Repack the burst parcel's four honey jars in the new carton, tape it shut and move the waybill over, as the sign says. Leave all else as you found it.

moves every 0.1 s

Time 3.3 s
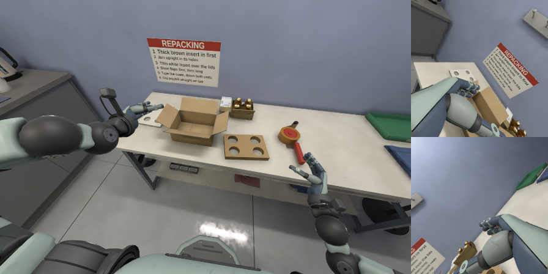C548 R586604314449487585585503552081t513490603i518589604m503590605r489590602e627589218 L460567345572513568568464436081t513510603i518411604m503411605r489410602e389539264 E507548

R500499499 L500499499
B504499504
B515497514
B530494527
L500502504 B542493538
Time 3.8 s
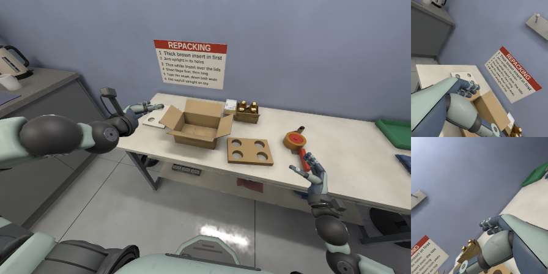C548 R587603315449486585585502552081t513490603i518589604m503590605r489590602e627589216 L460566346572513569568464436081t513510603i518411604m503411605r489410602e389538266 E507548

B548492544
B549492544
B543492539
B532494530
B517497517
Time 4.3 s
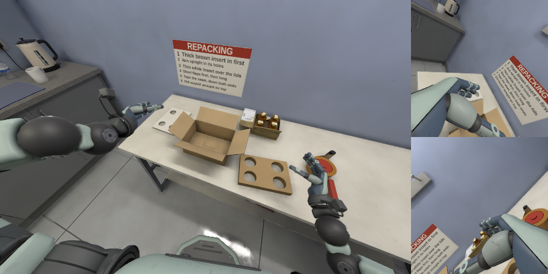C549 R586604313449487585585503552081t513490603i518589604m503590605r489590602e626588214 L459567344572514568568463436081t513510603i518411604m503411605r489410602e388538262 E507548

hold
hold
hold
hold
L501502504
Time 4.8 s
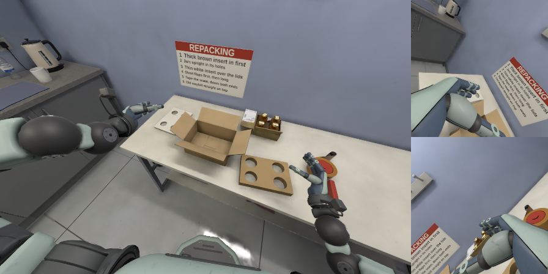C548 R586604315449487585585503552081t513490603i518589604m503590605r489590602e627589219 L460566345572513568568464436081t513510603i518411604m503411605r489410602e389539265 E507548

hold
hold
hold
hold
hold
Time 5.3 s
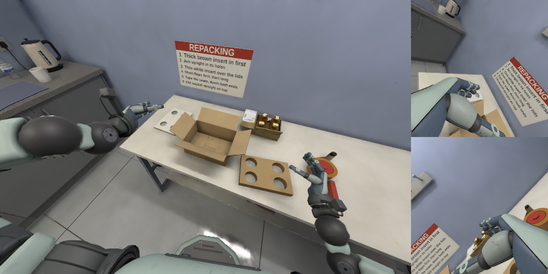C548 R586604314449487585585503552081t513490603i518589604m503590605r489590602e627589218 L460566345572513568568464436081t513510603i518411604m503411605r489410602e389539264 E507548

E496498
E486494
E478490
E481491
hold
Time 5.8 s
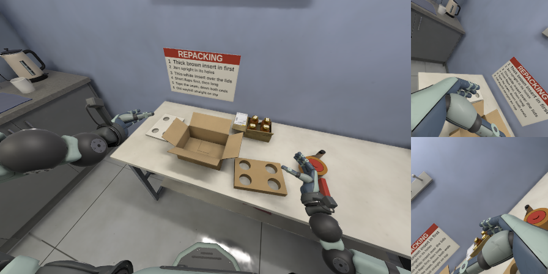C547 R580604319443487581582503558081t513490603i518589604m503590605r489590602e627589226 L452567342567514573572463441081t513510603i518411604m503411605r489410602e386539256 E503546

hold
hold
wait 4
Rt500498499i500503498m500501499
Rt500491496i500510495m500507497r500504498
Rt500485491i500514492m500511494r500511494
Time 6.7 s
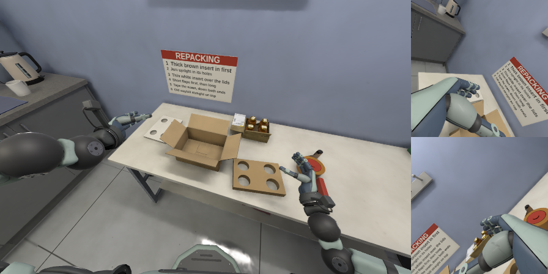C546 R579604321442487580581503559081t513487602i518592603m503591604r489591602e628589228 L450567341566514574573463442081t513510603i518411604m503411605r489410602e386539254 E502546

Rt499482488i500518488m500517489r500514491
Rt499487489i500512490m500512491r500514490
Rt500493493i500508493m500509493
Rm500505495r500508494
hold
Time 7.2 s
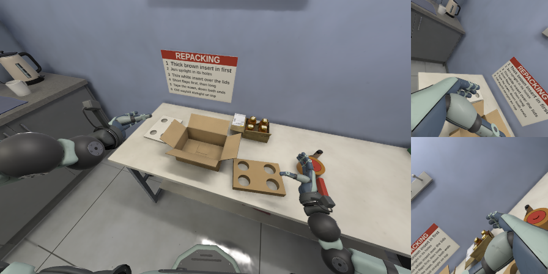C546 R579604321442487580581503559081t512469590i518610590m503609593r489608590e628589228 L450567341566514574573463442081t513510603i518411604m503411605r489410602e386539254 E502546

Rm500502498
R499499500500499499500
R496498501501498497500
R491497503501495494500
R487497505502493490500
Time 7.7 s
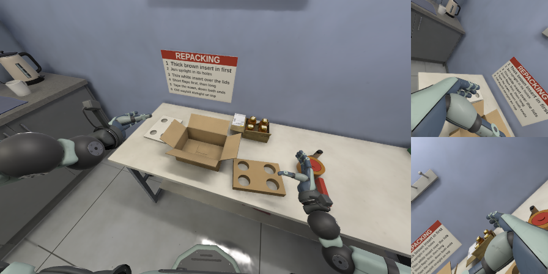C546 R576604322437490577578497563081t513469589i518610590m503610591r489611588e628588229 L450567341566514574573463442081t513510603i518411604m503411605r489410602e386539254 E502546

R483496508503490486500e501495503
R479497509503487483500e501492505
R476499509502485480500e502488507
R475501509502484477500e502486509
R475505509502482474500e502485510
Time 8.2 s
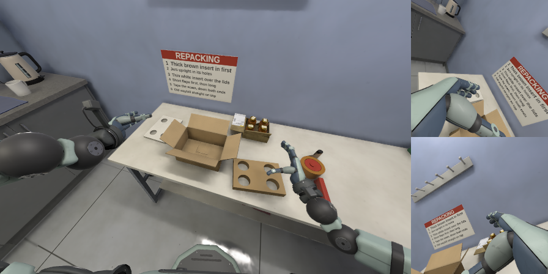C546 R564604326420513558553469579081t513469589i518610590m503611591r489611588e629584231 L450567341566514574573463442081t513510603i518411604m503411605r489410602e386539254 E502546

R477508509502481473500e501484512
R480511508501480472500e501482512
R484512507500480470500e500481513
R490513505499480470500e500481514
R496513504498481471500e499482515
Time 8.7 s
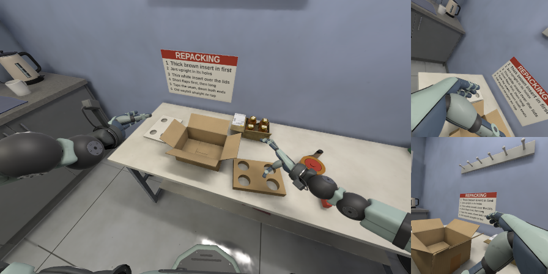C546 R556612330422556529500454589081t513469589i518610590m503611591r489611588e629574238 L450567341566514574573463442081t513510603i518411604m503411605r489410602e386539254 E502546

R502511504497482471500e498482516
R507508503496483472500e497482516
R511504502495484474500e496481517
R514498503495485475500e495480518
R515493505497485476500e494482520
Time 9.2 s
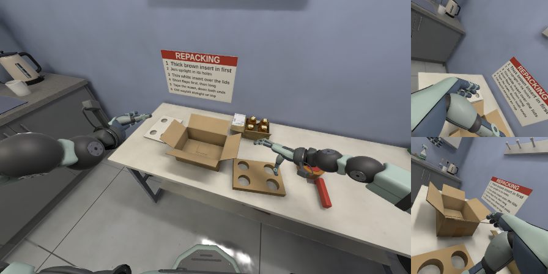C546 R562616331454589504454472584081t513469589i518610590m503611591r489611588e627565246 L450567341566514574573464442081t513510603i518411604m503411605r489410602e386539254 E502546

R513489506498486478500e492483522
R510486505498486482500e491486523
R506483503498487485500e491489522
R503483501498489488500e491491520
R501483500497490491500e491492519
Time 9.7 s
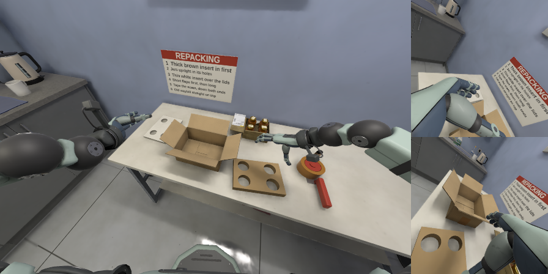C546 R567609333481598493430491571081t513469589i518610590m503611591r489611588e623559257 L450567341566514574573463442081t513510603i518411604m503411605r489410602e386539254 E502546

R499483498497491494500e491493517
R497484497497492495500e492494515
R496487496498493497500e493495512
R496490496498495498500e495497509
R498492497499496499500e496500508
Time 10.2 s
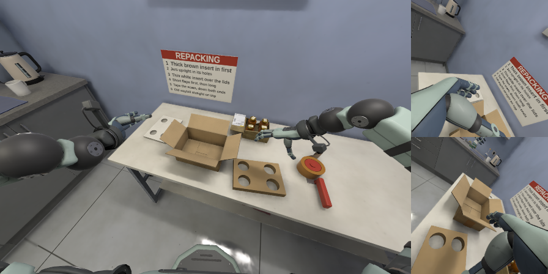C546 R566602332489598487422499562081t513469589i518610590m503611591r489611588e619556263 L450567341566514574573463442081t513510603i518411604m503411605r489410602e386539254 E502546

R499495498
R499498498
hold
R500499499500500499500
hold
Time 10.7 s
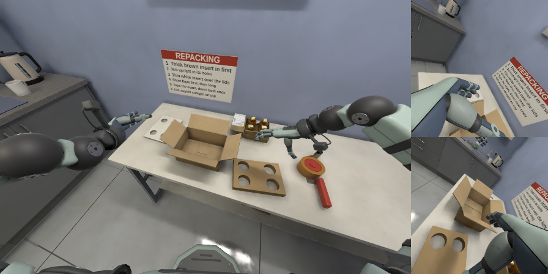C546 R566601331490599486421500561081t513469589i518610590m503611591r489611588e619556264 L450567341566514574573464442081t513510603i518411604m503411605r489410602e386539254 E502546

R500500499t500501501i500498501m500499501r500498501
R500508499t500503503i500498502m500498502r500496503 L500501499499502502500
R500519499t500504503i500497502m500499501 L500502500499504506500e495510501
R500533498t500499500i500499500r500499501 L499504501498506510500
R499544498t500501501i500499500m500499500r500499501 L498507502496508512500e492517503
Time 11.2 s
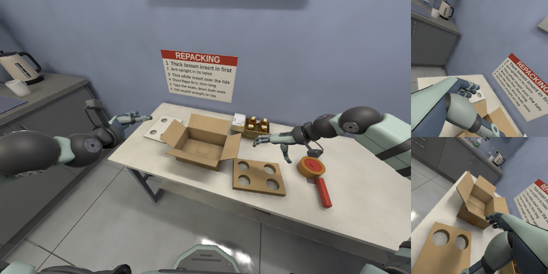C546 R566611331490599486421500561081t513471591i518607592m503609592r489608591e620559264 L450569341569522569572470438081t513510603i518411604m503411605r489410602e385542254 E502546

R499549498t500504503i500496503m500497501 L499507502496510514500e492519505
R500550499t500512507i500492505m500495502 L498508502496511514500e494516503
R500548499t500498498i500501499m500501500 L498507501496511514500e496513503
R500543498500500500500t500497498i500502499m500502500 L497507500497511514500e497513504
R500533498t500501501i500500501m500500501 L497507500497511514500e497511504
